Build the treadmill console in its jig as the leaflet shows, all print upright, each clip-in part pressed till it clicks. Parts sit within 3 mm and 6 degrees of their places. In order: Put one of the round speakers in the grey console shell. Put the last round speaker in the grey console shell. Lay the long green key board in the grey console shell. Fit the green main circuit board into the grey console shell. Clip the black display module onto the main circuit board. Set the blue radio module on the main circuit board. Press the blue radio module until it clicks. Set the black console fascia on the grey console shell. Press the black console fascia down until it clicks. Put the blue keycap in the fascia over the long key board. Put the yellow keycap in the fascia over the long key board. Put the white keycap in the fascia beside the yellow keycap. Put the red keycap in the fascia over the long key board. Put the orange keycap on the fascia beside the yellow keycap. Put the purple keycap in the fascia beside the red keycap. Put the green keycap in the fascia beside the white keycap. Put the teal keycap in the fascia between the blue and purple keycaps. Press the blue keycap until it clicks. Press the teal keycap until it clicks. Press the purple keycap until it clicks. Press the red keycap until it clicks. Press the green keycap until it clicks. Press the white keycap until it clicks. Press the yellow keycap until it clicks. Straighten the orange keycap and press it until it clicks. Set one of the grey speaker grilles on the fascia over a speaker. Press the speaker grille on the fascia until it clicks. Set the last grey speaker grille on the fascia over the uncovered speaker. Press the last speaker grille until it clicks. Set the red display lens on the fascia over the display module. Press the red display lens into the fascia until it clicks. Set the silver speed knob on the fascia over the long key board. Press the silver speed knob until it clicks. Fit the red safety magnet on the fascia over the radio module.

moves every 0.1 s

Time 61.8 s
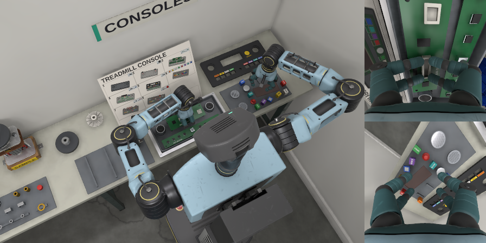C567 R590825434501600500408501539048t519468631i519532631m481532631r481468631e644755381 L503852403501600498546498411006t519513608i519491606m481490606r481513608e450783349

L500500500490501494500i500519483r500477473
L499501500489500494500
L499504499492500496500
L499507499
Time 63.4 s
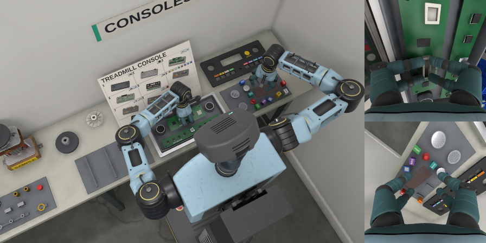C567 R590825434501600500408501539048t519468631i519532631m481532631r481468631e644755382 L503855402507599486545484412006t519513608i519491605m481491605r481513608e454785350

L500489499
Li500519486m500519482
L500495498t500485486i500520483m500521478r500479471
Lt500487488i500522479m500522475r500480474
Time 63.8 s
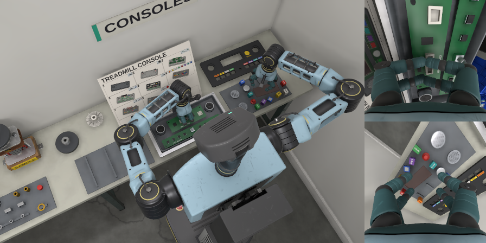C567 R590825434501600500408501539048t519468631i519532631m481532631r481468631e644755381 L503852403507599486545485412000t519506604i519496605m481494604r481504599e453784350

Lt500488491i500518480m500519481r500484490
hold
Lt500500505i500500504m500500505r500503509
Lm500501504r500501508
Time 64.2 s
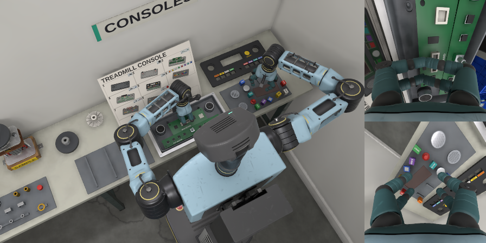C567 R590825434501600500408501539048t519468631i519532631m481532631r481468631e644755381 L503852402507599486545484412000t519505605i519496606m481494607r481503603e453784350

L500500499t500499504m500502502
Lt500499500i500503498m500504497r500500502
Li500504497r500499499
L500499498501500500500m500504496
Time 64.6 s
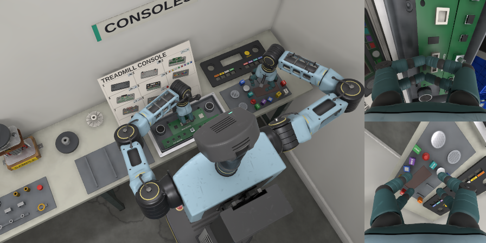C567 R590825434501600500408501539048t519468631i519532631m481532631r481468631e644755381 L503852403507599486545484412000t519506609i519494610m481493610r481506608e453784350

L501500496504500502500t500503500i500500498m500500498r500502500
L503500493509499504500t500510501i500491500m500491500r500510501
L505501491512499506500t500514500i500485499m500486499r500515501
L506501490513499506500i500486500m500486500
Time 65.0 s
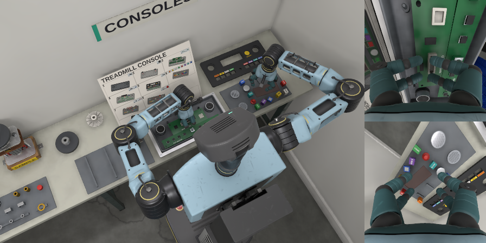C567 R590825434501600500408501539048t519468631i519532631m481532631r481468631e644755381 L504852401502600496546496411015t519517609i519485609m481485609r481515609e451783349

L506501490513499507500m500491500
L505501491512499506500t500502500m500496500
L504501493508499504500
L501502496
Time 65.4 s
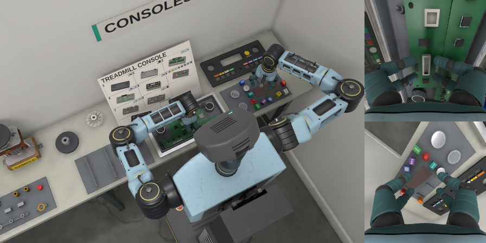C567 R590825434501600500408501539048t519468631i519532631m481532631r481468631e644755381 L506853399496599509547510412025t519521609i519479609m481479609r481521609e448783348

L499507498501500501500
L499512500
L499511500
hold
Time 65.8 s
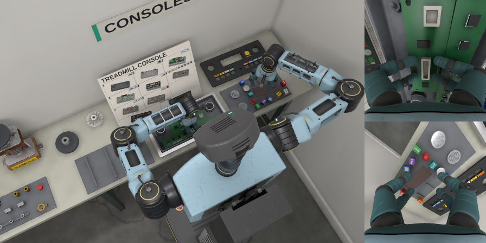C567 R590825434501600500408501539048t519468631i519532631m481532631r481468631e644755381 L506856399495599509547511412026t519521609i519479609m481479609r481521609e449784348

hold
Lt500495500i500505500m500505500r500495500
hold
Li500505500m500505500
Lt500496501i500505500m500505500r500495501
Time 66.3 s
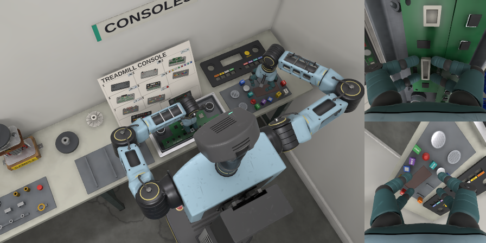C567 R590825434501600500408501539048t519468631i519532631m481532631r481468631e644755381 L506856399495599509547511412017t519516609i519483609m481483609r481517609e449784348

Lt500496501i500505500m500505500r500496501
Lt500495500i500505500m500505500r500495500
Lt500497498i500505497m500505497r500495497
Lt500490491i500516486m500516486r500485487
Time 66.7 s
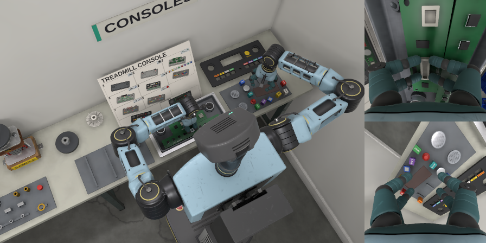C567 R590825433501600500408501539048t519468631i519532631m481532631r481468631e644755381 L506856399495599509547511412011t519513609i519486610m481486610r481514609e449784348

Lt500487488i500521479m500521480r500480481
Lt500489491i500518483m500517484r500483485
Lt500491493m500517484r500484487
L499498500499500499500i500518483m500518483
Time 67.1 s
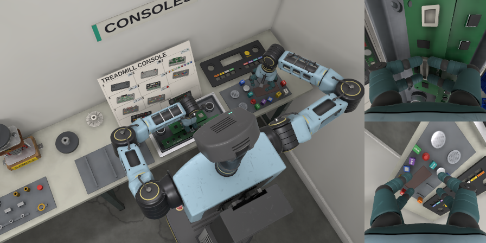C567 R590825434501600500408501539048t519468631i519532631m481532631r481468631e644755381 L506856399495599509547511412006t519511606i519488608m481488608r481511607e449784348

L498496503498500499500t500490492m500518482r500484486
L496493505496500498500i500519482m500519482r500483486
L494490507495500497500
L493490507494501497500i500519480m500520480r500483484
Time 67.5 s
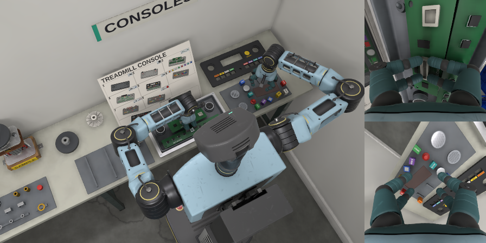C567 R590825434501600500408501539048t519468631i519532631m481532631r481468631e644755381 L505855400497600505547506412006t519511606i519488609m481488609r481511606e449784349

L492490508495500497500t500489491i500520478m500520478
L493493507497500498500t500490493i500521476m500521476r500483486
L494497506i500512487m500522472r500486492
Lt500488491i500512490m500518482r500487493
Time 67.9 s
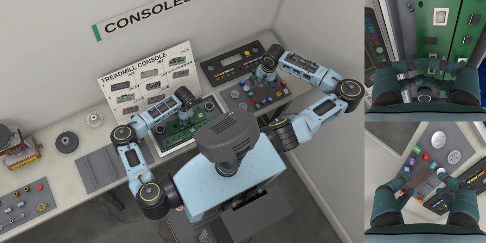C567 R590825434501600500408501539048t519468631i519532631m481532631r481468631e644755382 L503852403500600500547500412000t519508604i519498601m481494605r481504600e450782349

Li500513490
Lt500499505i500498508m500501505r500502509
Li500498507m500501503r500501508
Lt500498503
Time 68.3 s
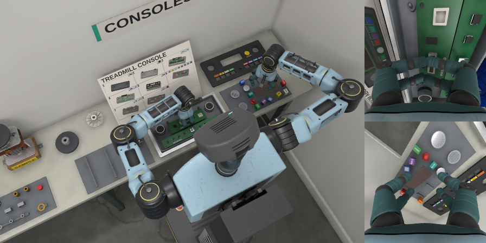C567 R590825433501600500408501539048t519468631i519532631m481532631r481468631e644755381 L503852403500600500547500412000t519508609i519496607m481493610r481505606e450782349

Lt500495497i500505497m500509494r500496499
Lt500495495i500507495m500510493r500494496
Lt500497496i500505496m500507494r500496496
L500500497498500499500t500503498i500497499m500499497r500503499
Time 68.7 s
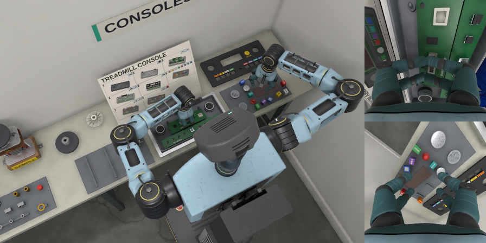C567 R590825434501600500408501539048t519468631i519532631m481532631r481468631e644755381 L503852403500600500547500412000t519507609i519496608m481494610r481505608e450782349

L501500496497500498500t500511500i500487501m500489498r500512500
L501501495496500497500t500514500i500482501m500484499r500516501
L501501495496500497500i500485502
L501501495495500497500
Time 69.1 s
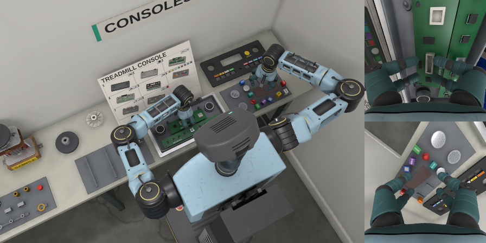C567 R590825434501600500408501539048t519468631i519532631m481532631r481468631e644755381 L503853401503600495547494412024t519521609i519480609m481480609r481520609e450783349

L501501495495501497500
L502501495496501497500i500499500m500499500
L501501495497500498500t500499500r500499500
L500500497498500499500r500499500
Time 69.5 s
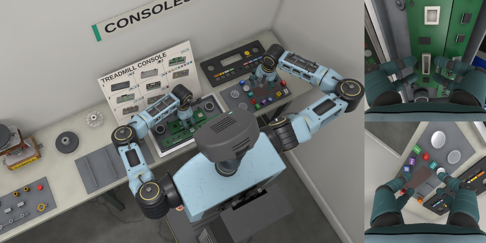C567 R590825434501600500408501539048t519468631i519532631m481532631r481468631e644755381 L504853400506599490546489412026t519521609i519479609m481478609r481521609e450784349

L500501498
L500504498
L501508497
L500510497
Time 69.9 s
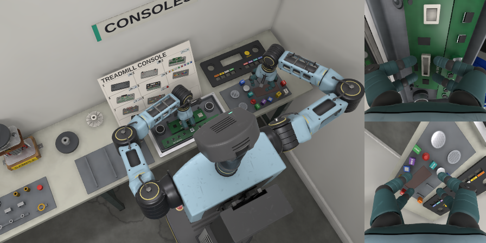C567 R590825434501600500408501539048t519468631i519532631m481532631r481468631e644755381 L504855399506599489546488412026t519521609i519479609m481478609r481521609e451784349

L500509498
hold
hold
hold
Lt500495501i500505500m500505501r500495501
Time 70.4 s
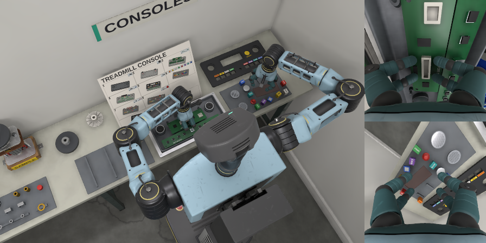C567 R590825434501600500408501539048t519468631i519532631m481532631r481468631e644755381 L504857399506599489546488412026t519521609i519479609m481479609r481520609e452785349

hold
Lt500495500i500505500
Lt500495500i500505500m500505500r500495500
Lt500497500i500505500m500505500r500495500
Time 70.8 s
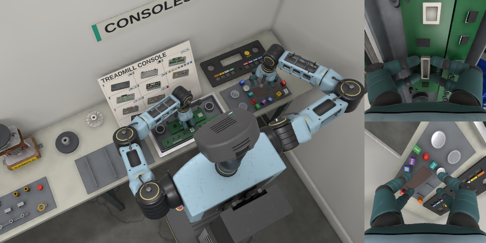C567 R590825433501600500408501539048t519468631i519532631m481532631r481468631e644755381 L505857399506599489546488412014t519514609i519485609m481484609r481515609e452785349

Lt500501500i500505500m500505500r500500501
Lt500498499i500503498m500503498r500498499
Lt500491493i500513489m500513489r500487490
Lt500484486i500521479m500521479r500478479
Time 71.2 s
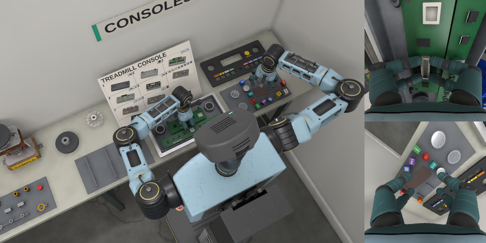C567 R590825434501600500408501539048t519468631i519532631m481532631r481468631e644755382 L504857399506599489546488412007t519512607i519489607m481489607r481512608e452785349

Lt500483484i500522476m500522476r500476475
Lt500486489i500520481m500520481r500479481
Li500520480m500520480r500479480
hold
Lt500486488i500521479m500521479r500479479
L500501499
L500499499t500485487i500522477m500521477r500478477
L500497498
L500494498
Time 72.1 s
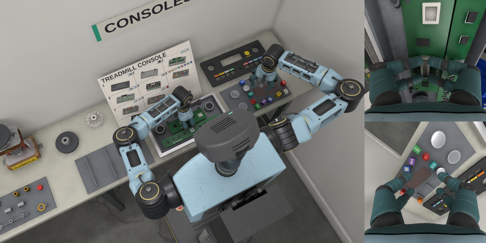C567 R590825434501600500408501539048t519468631i519532631m481532631r481468631e644755382 L505856399506599489546488412006t519511606i519489607m481489607r481511607e451785349

L499492498501500500500
L499491499504500502500
L498491501507500503500t500486488i500523474m500523474r500479478
L497492503508499504500
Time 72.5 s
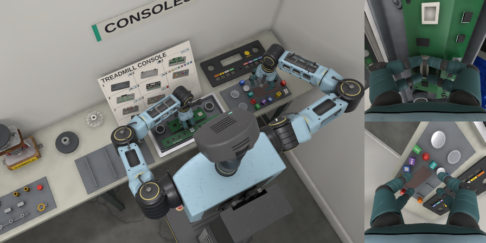C567 R590825434501600500408501539048t519468631i519532631m481532631r481468631e644755381 L504854399505600492546491412006t519510606i519488608m481488608r481510606e450784349

L496493505507499504500
L495495506505500503500
L494497507t500487489i500523472r500480479
L494499506t500488491i500523469m500523470r500481482
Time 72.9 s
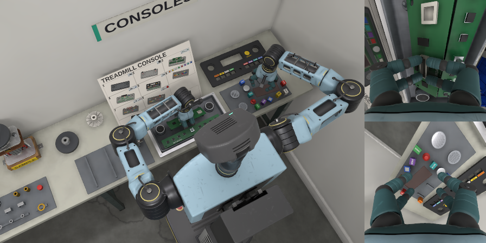C567 R590825433501600500408500539048t519468631i519532631m481532631r481468631e644755381 L503852401501600500546500411005t519509605i519488611m481488611r481503599e449782349

Lt500489492r500488492
Lt500486490i500521469m500520471r500499504
L497501502500498501500i500508493m500520472r500502507
Lt500484488i500503501
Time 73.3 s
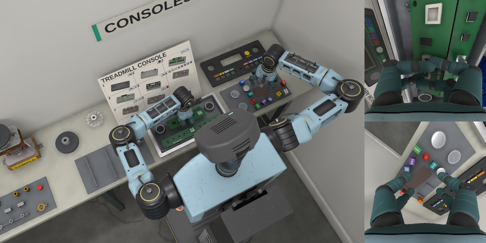C567 R590825433501600500408501539048t519468631i519532631m481532631r481468631e644755382 L503851402501600500544500410000t519513607i519506594m481491609r481492593e449782349

Li500498506
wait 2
L498501500499497501500
L499502499
L500503498498497501500
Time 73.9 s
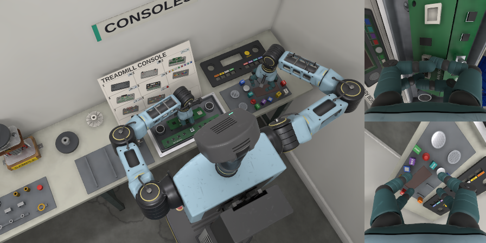C567 R590825433501600500408501539048t519468631i519532631m481532631r481468631e644755382 L503852401501600500544500410000t519513607i519506594m481491610r481492593e449782349

L500504497498497501500
L500505497497497501500t500480487i500504503m500523469r500498504
L499505498497497502500
L499505498496498502500
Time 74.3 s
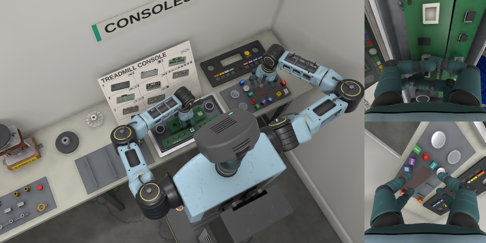C567 R590825433501600500408501539048t519468631i519532631m481532631r481468631e644755382 L504853400500600497545497411000t519512609i519507595m481491610r481491593e450783349

L498505500496498502500t500480485i500504501m500523467r500498504
L498505500496497502500t500479483r500498505
L498505501497497502500t500478479i500506498m500524471r500497505
Lt500479479m500522473r500497507
